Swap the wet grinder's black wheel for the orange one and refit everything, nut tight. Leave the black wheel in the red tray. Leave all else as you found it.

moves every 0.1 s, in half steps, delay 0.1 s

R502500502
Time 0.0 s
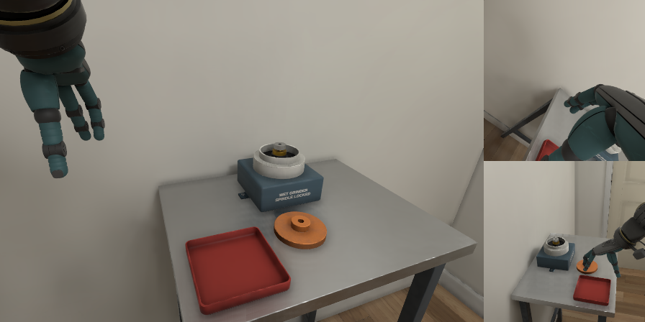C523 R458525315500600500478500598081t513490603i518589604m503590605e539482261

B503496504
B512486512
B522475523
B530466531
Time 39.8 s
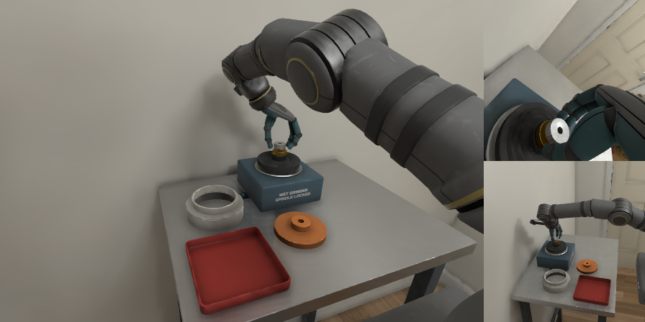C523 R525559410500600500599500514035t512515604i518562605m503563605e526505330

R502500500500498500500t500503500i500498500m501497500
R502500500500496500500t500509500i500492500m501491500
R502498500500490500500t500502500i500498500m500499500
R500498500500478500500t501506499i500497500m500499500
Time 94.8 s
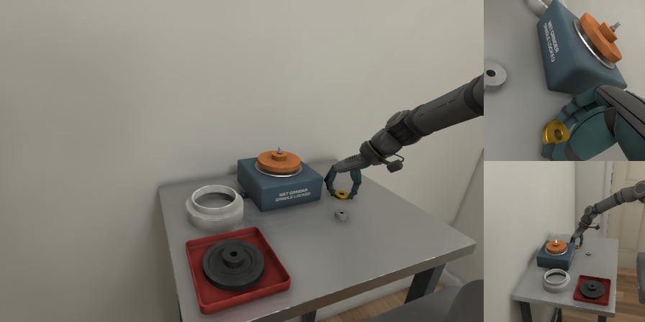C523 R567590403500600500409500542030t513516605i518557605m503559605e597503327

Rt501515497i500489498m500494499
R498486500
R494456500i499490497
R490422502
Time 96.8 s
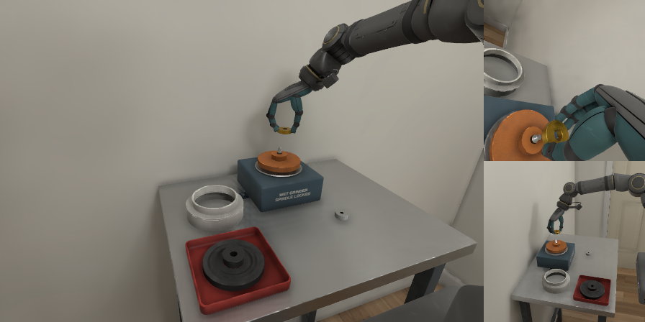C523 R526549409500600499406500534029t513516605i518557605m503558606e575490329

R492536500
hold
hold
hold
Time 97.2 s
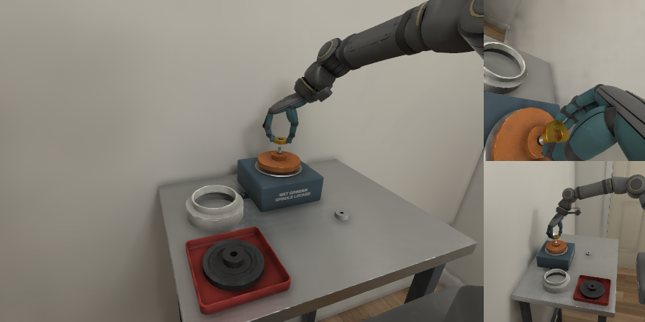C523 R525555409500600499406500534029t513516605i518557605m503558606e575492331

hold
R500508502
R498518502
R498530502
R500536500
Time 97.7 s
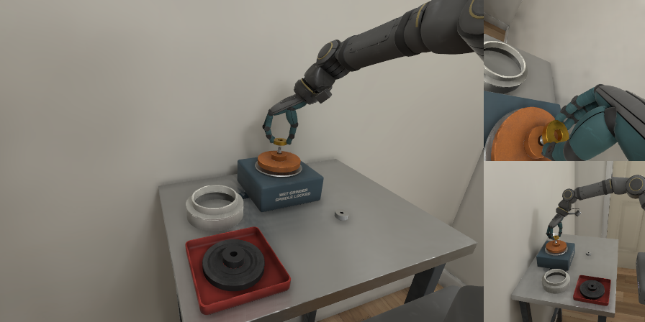C523 R525555410500600500406500534029t513516605i518557605m503558606e575493331

R500534500
R502526500
R500516500
hold
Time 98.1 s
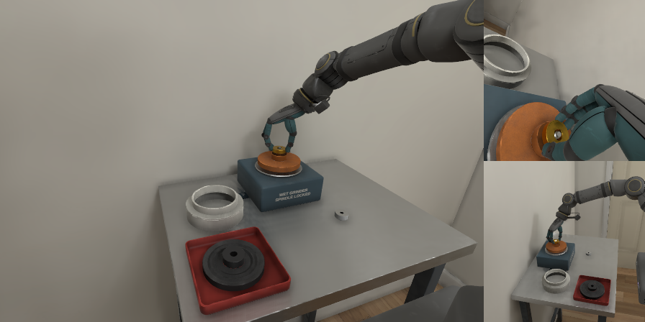C523 R525561410500600499406500534029t513516605i518557605m503558606e575495332

hold
hold
R500500500500498500500t500511498i500493499m501496499
Rt500504500i500498500m500499500
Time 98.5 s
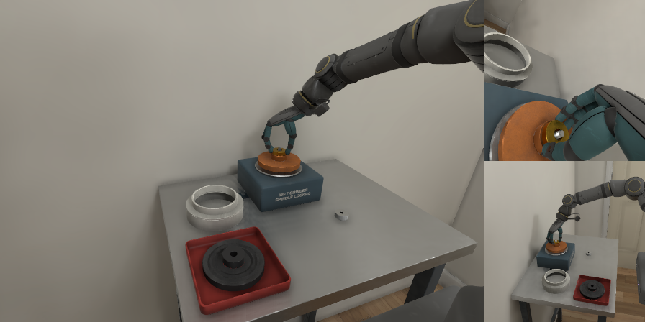C523 R525562410500600500406500534029t513516605i518556605m503558606e575495332

R500498500t500499500i500501500m500501500
R502492500500498500500t500499500m500501500
R506468496t500499500i500502500m500502500
R512444490500500500500t500498500i500502500m500503500
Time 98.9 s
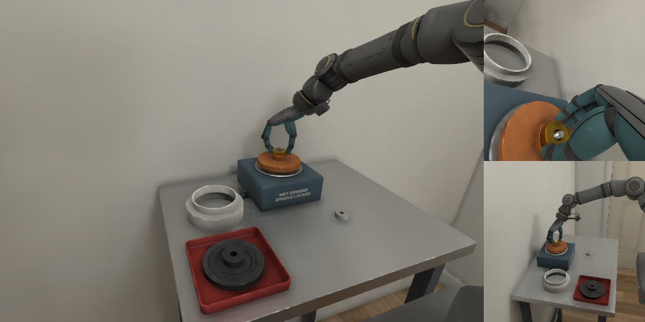C523 R525562410500600500406500533032t513514605i518558606m503559606e575495333

R520436482t500495500i500507500m500507500
R526444476500500500500t500491500i500513500m500512500
R546464460500498500500t500487499i500516499m500515499
R564480445500496500500t500487499i500516499m500515499
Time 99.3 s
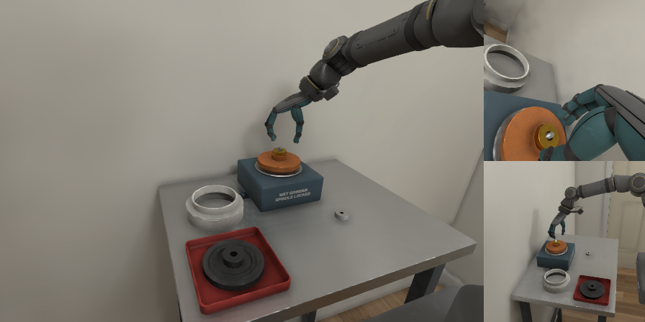C523 R528552407500600500406500533048t512508605i518568606m503568606e576490329

R575494435500494500500t500492500
R577506431i500505500
R571520437498494500500
R568534441498494500500
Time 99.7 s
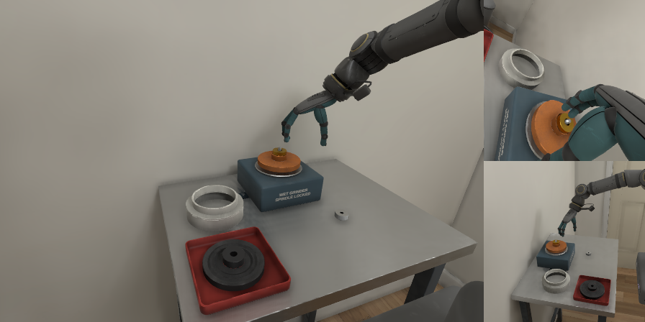C523 R539551397500600501405500531070t512498605i518580605m503580605e582484319

R571552439498494500500m501500500
R573564435498494500500e544498460
R569566439
R556564448500496500500
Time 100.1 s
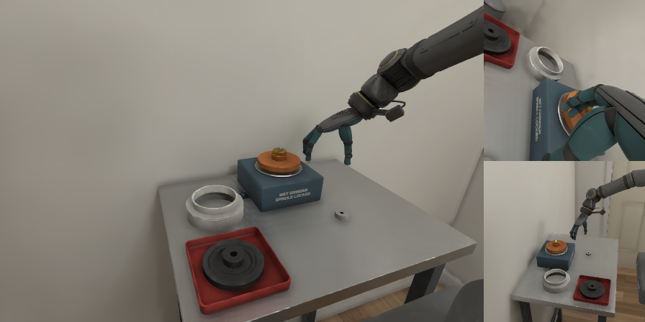C523 R550560386500600500404500528070t512498605i518580605m504581605e588482312

R542572462
R530582474
R522584480498498500500
R518578486
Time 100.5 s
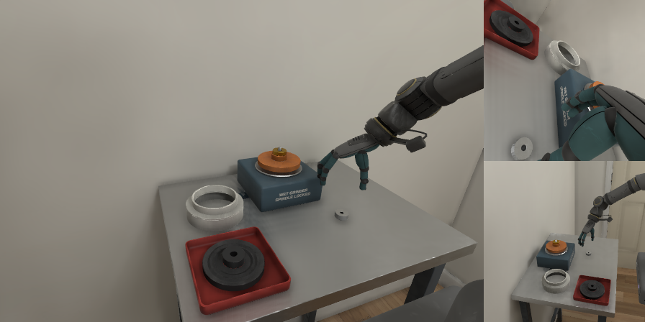C523 R557572380500600500404500526070t512498605i518580605m504581605e594484310

R510554490
hold
hold
hold
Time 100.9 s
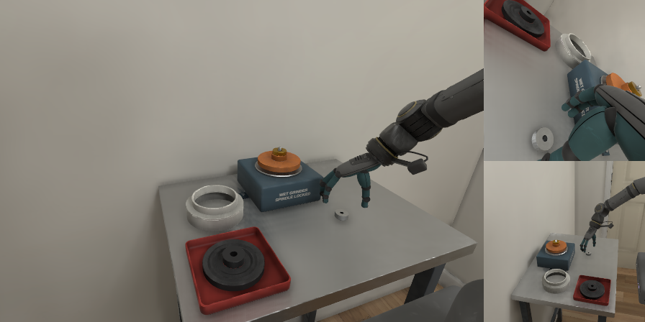C523 R559580378499600499403500526070t512498605i518580605m504581605e597488312

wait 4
R500500504
hold
hold
hold
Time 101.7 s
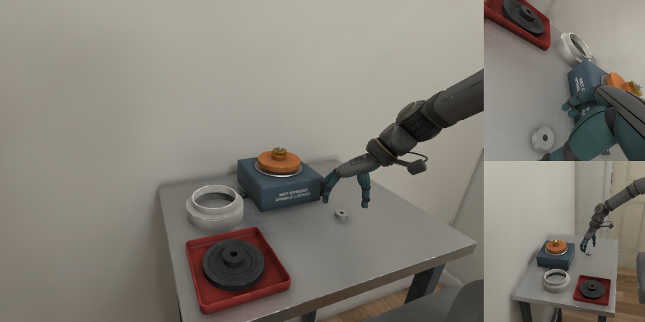C523 R559580379500600499403500526070t512498605i518580605m504581605e597489312

hold
R498512500t500504500i500494500m500494500
R498526502t500510500i500488500m500489500
R498538502t500510500i500488500m500488500
R498542502t500509499i500488500m500488500
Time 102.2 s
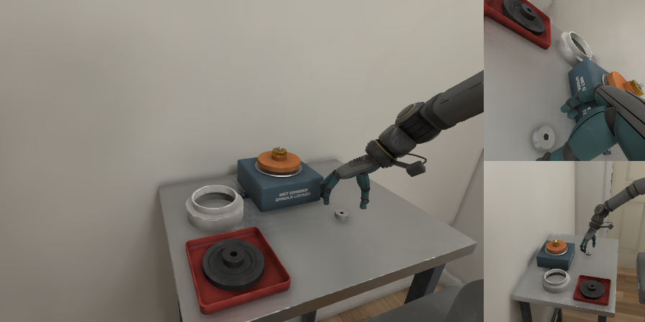C523 R559581379500600499403500526065t512500605i518577605m504578605e598489313

R500536502t500509499i500488500m500488500
R500528500t500510500i500488500m500488500
R500518500t500511500i500489500m500488500
Rt500510500i500495500m500495500
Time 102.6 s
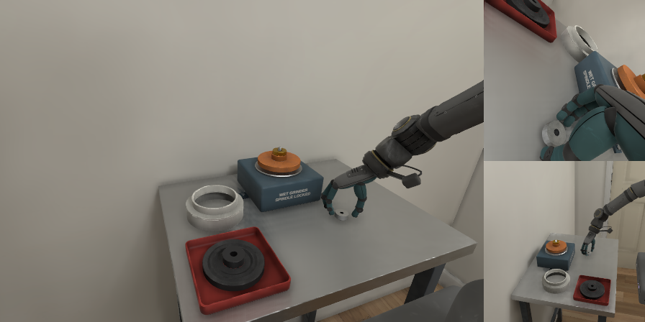C523 R559588379500600499403500526034t512513604i518559605m504560605e599493316

Rt500510500i500496500m500495500
Rt501504499i499496499m500499499
Rt501509497i499491497m500496498
Rt502514496i499488496m500495497
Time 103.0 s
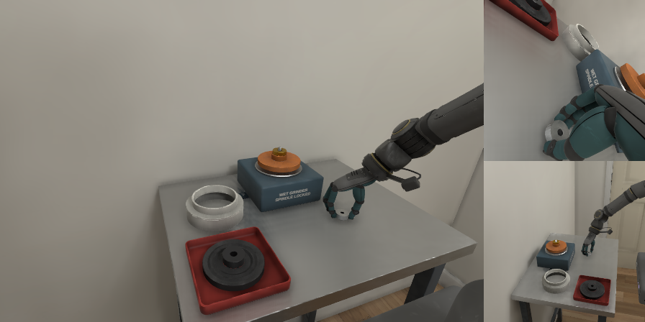C523 R559589379500600499403500526024t512519605i518556606m504556606e600493316

Ri500490496
Rt501516496i500488496m500494498
R494486506500498500500i499489497m500494499
R486458514500496500500
